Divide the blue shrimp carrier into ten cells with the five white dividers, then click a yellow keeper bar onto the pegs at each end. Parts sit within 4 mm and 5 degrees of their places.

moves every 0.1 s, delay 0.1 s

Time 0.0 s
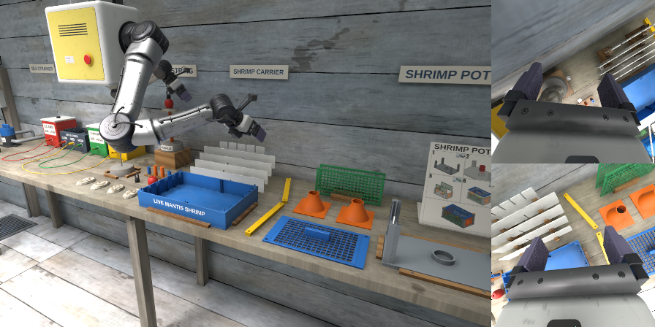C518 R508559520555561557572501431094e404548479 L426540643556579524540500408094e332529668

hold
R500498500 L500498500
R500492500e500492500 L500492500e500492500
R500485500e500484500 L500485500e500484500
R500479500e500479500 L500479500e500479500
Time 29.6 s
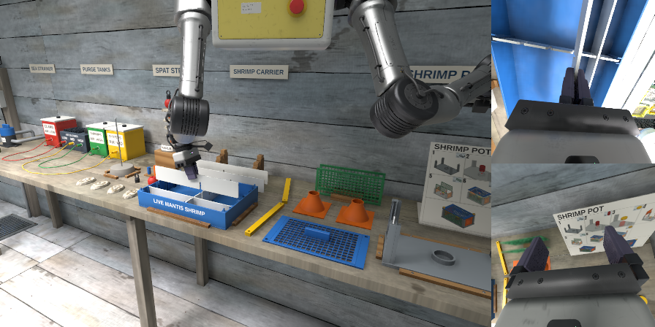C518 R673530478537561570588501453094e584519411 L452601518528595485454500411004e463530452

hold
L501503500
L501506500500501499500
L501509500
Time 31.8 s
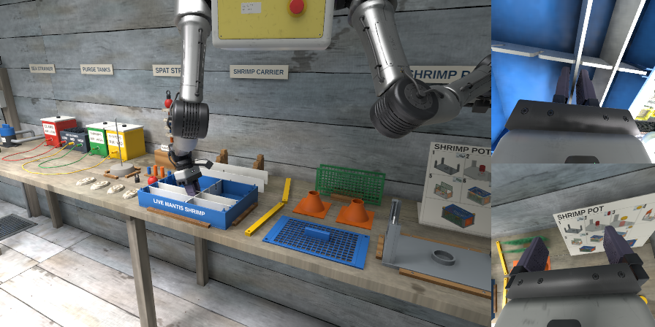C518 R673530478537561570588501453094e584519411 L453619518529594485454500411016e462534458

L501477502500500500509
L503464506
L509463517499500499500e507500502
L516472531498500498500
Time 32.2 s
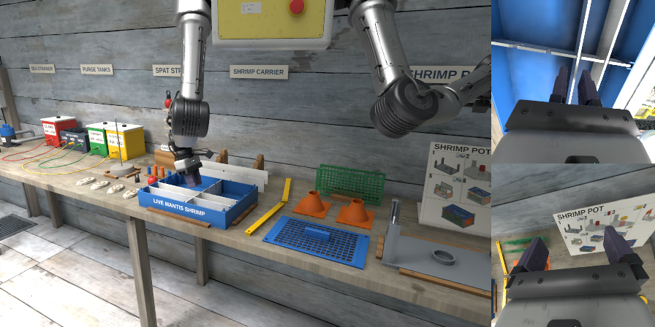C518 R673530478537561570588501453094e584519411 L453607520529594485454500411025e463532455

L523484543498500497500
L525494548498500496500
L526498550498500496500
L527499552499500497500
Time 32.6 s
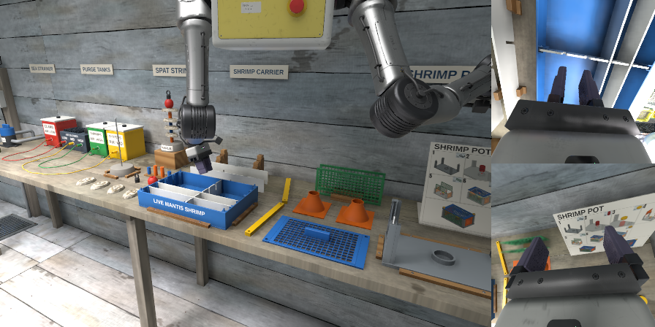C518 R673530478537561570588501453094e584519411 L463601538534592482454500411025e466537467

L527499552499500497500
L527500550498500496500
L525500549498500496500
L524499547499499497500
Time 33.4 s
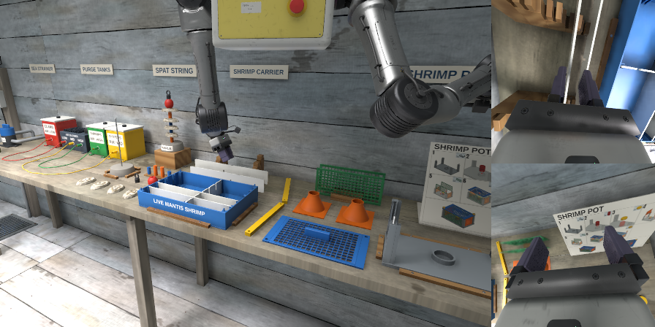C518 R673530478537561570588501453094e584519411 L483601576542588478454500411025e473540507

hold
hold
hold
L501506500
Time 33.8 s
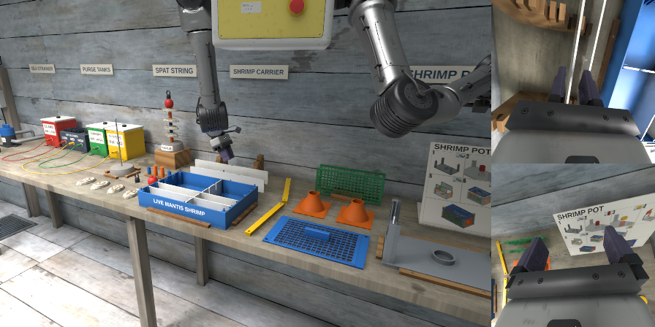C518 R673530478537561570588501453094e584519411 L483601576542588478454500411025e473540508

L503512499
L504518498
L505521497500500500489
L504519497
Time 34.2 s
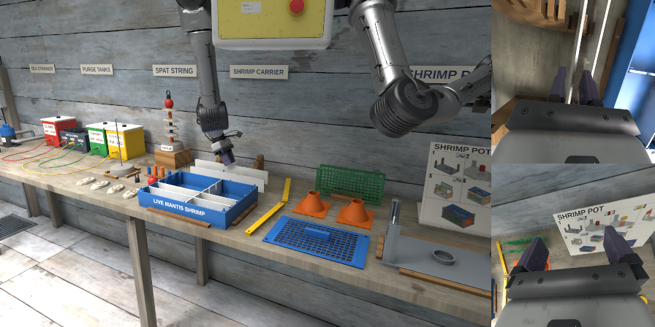C518 R673530478537561570588501453094e584519411 L485607576542588478454500411025e473540509

L503514498500500500476
L501507499
hold
L500500500
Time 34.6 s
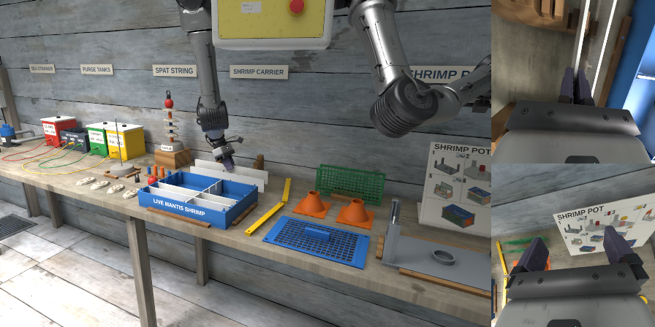C518 R673530478537561570588501453094e584519411 L486612575542588478454500411006e473540510

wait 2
L500499500
L500492500
L500483501
L500468501
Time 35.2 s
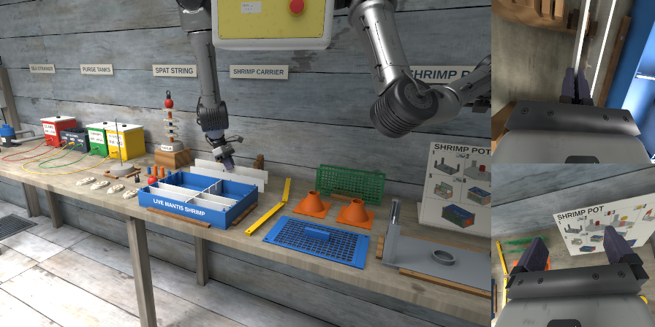C518 R673530478537561570588501453094e584519411 L486610575542588478454500411004e474540509

L500455499500501500500
L498449496500506500500
L496452493500511500500
L493464489500519500500
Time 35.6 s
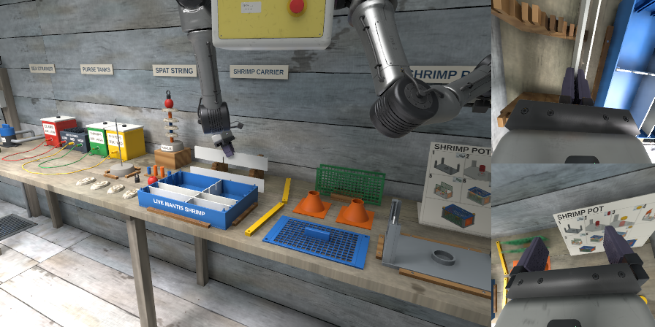C518 R674530478537561570588501453094e584519411 L485593574541588477451500413004e475540505

L491478485499526500500e474502499
L489491483499529500500e455502500
L488500482500531500500e446499501
L487505481500532500500e449496504
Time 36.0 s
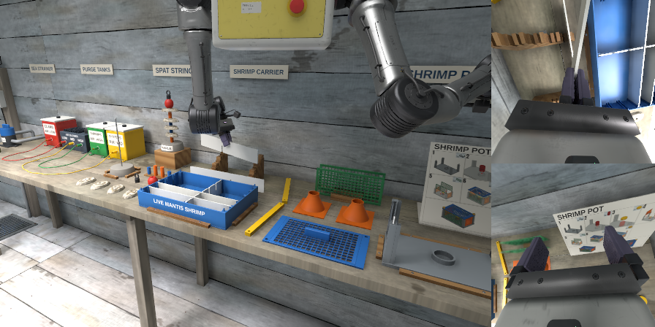C518 R674530478537561570588501453094e584519411 L482582569530589465424500435004e464541503

L488506482499532499500e457494505
L488505483499532499500e459491507
L488505483500532500500e455487512
L488505484500531500500e452483517
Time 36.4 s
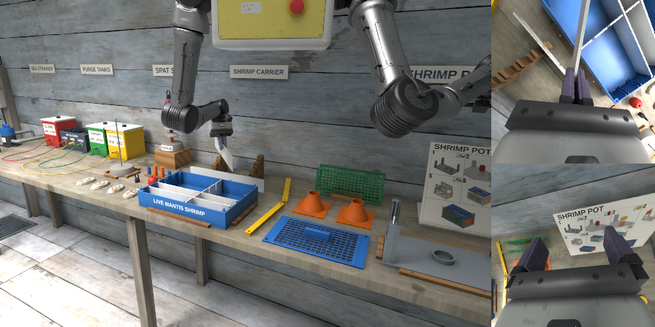C518 R674530478537561570588501453094e584519411 L477584560510588454402500480004e443539505

L487505484500531500500e455480522
L487505485500532500500e460478524
L488505485500532500500e469480521
L488505485500531500500e479486513
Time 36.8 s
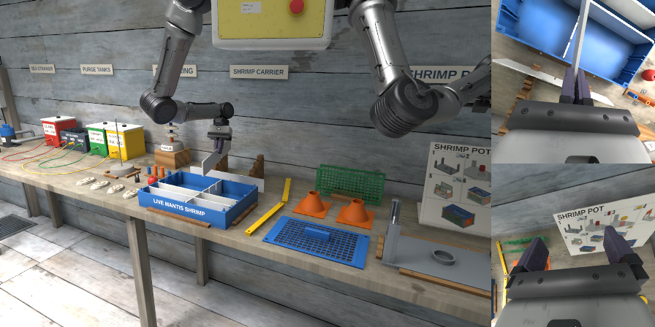C518 R673530478537561570588501453094e584519411 L471587553486588455404500528004e424530514

L489505485499531500500
L489505486499531500500
L489505486500532500500
L489505486500531500500
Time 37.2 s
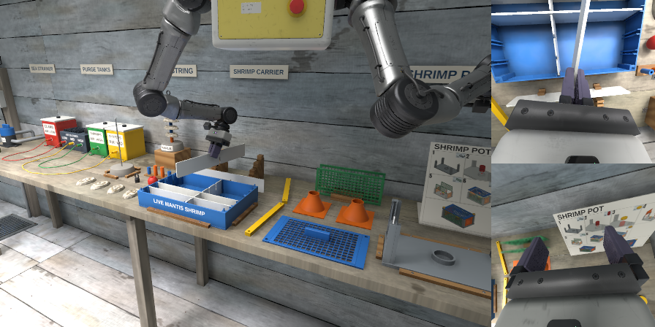C518 R674530478537561570588501453094e584519411 L466589546467588466428500570004e417525518

L489505486500531500500
L490505487500531500500
L490505487500531500500
L491505487500531500500
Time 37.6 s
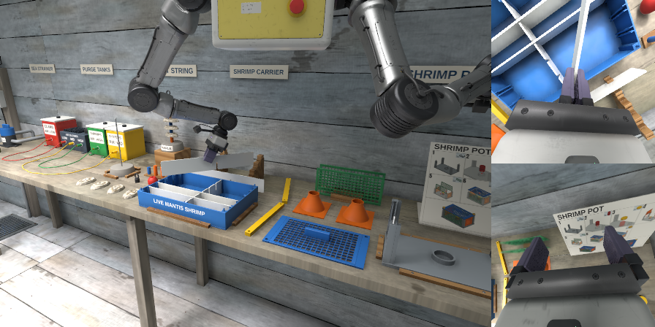C518 R673530478537561570588501453094e584519411 L461591540455588486470500595004e411521519

L491504486500531500500
L491505486500531500500
L492506487500530500500e489492494
L494508489500525500500e492495493
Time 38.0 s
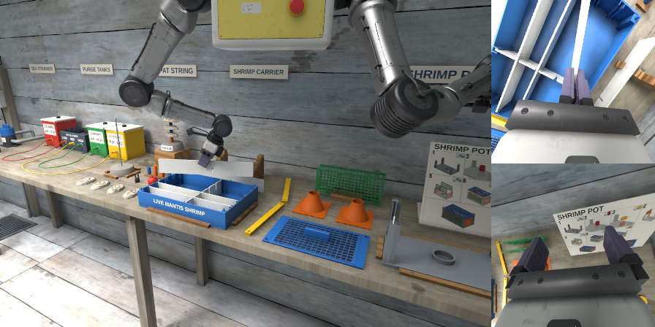C518 R673530478537561570588501453094e584519411 L457594534453588509517500598004e406517518

L496511491499518500500
L498514496500510500500
L499515500
L500510499500501499500
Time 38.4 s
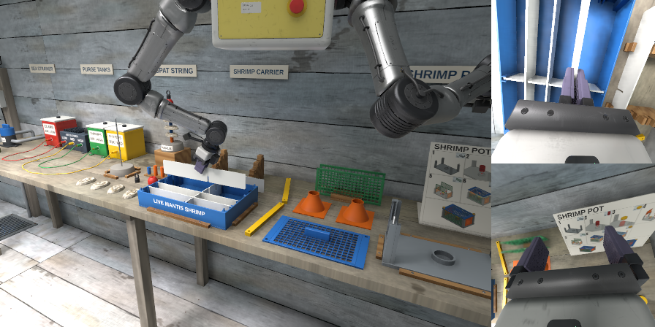C518 R673530478537561570588501453094e584519411 L455598530458588521545500589004e404516516

hold
hold
hold
L500502500
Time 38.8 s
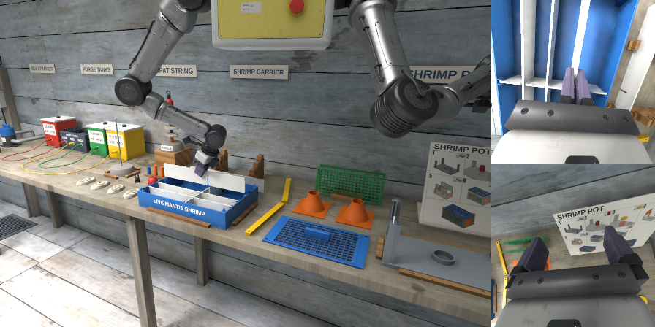C518 R673530478537561570588501453094e584519411 L455601530459588522546500589004e405517516

L500506500
L501510500500500501500
L500513500
L500517500
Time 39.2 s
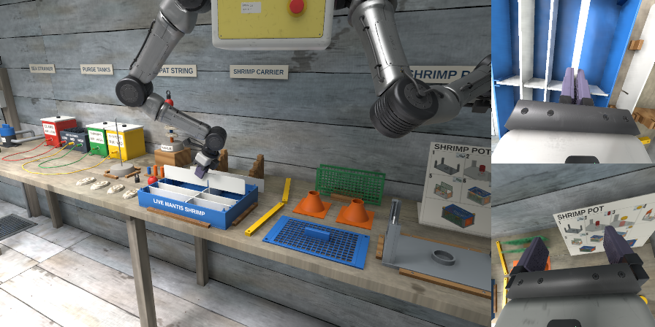C518 R673530478537561570588501453094e584519411 L455604530458588522546500589004e406518516

L500522500
L500524500
L500522500
L500517500
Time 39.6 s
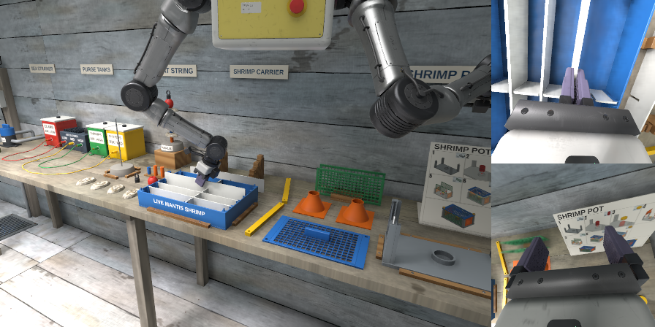C518 R673530478537561570588501453094e584519411 L455613530458588522546500589004e411522515

L500512500
L500506500
L500502500
hold
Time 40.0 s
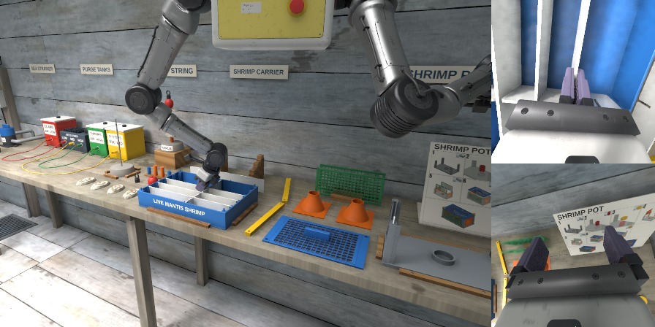C518 R674530478537561570588501453094e584519411 L455619530458588522546500589004e413524514

hold
L500500500500500500512
hold
hold
hold
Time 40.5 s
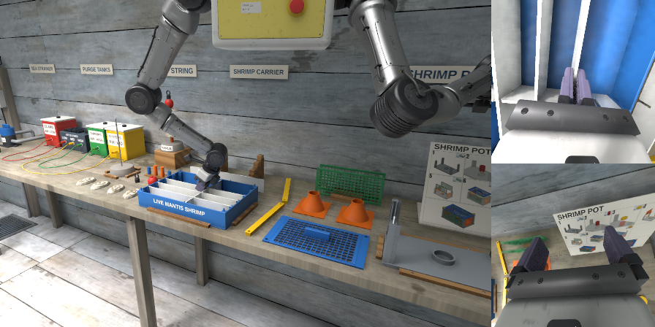C518 R673530478537561570588501453094e584519411 L455619530458588522546500589010e414524514

L500499500
L500493500
L500485501500500500509
L501473503
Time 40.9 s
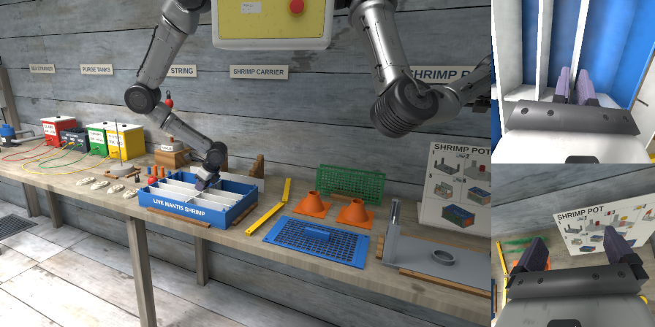C518 R673530478537561570588501453094e584519411 L456616530458588522546500589020e413524514

L504464508
L511468519
L518478530
L524489540501500501500
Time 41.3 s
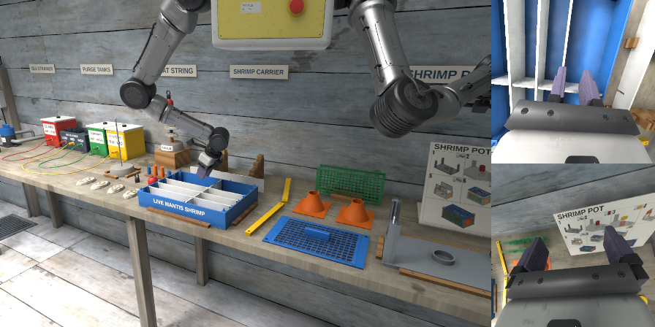C518 R673530478537561570588501453094e584519411 L459603536458588522546500589025e408520517

L527498545e526509525
L528502546
L528503546500500501500
L525504540
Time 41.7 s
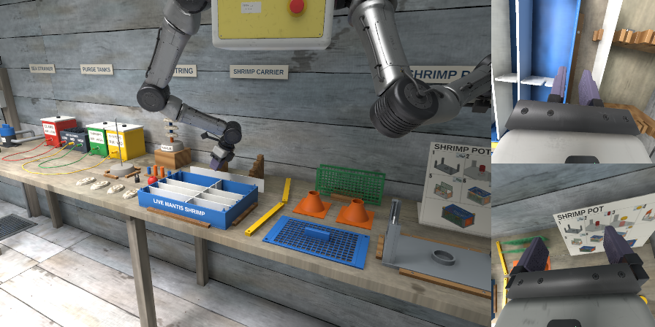C518 R673530478537561570588501453094e584519411 L469602553457588522546500589025e418523527

L520505533
L511509520
L505511508
L502507502
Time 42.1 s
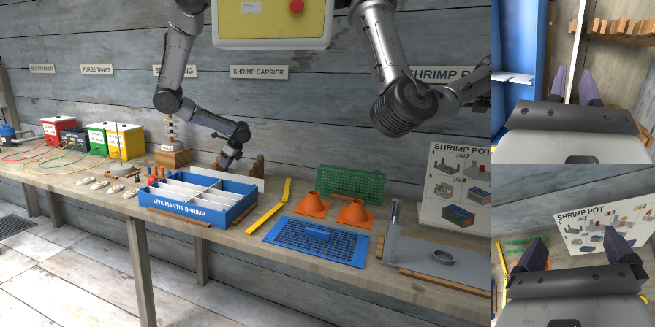C518 R673530478537561570588501453094e584519411 L477605568456587522546500589025e429526534

L501502501501500500500
hold
hold
L498506500
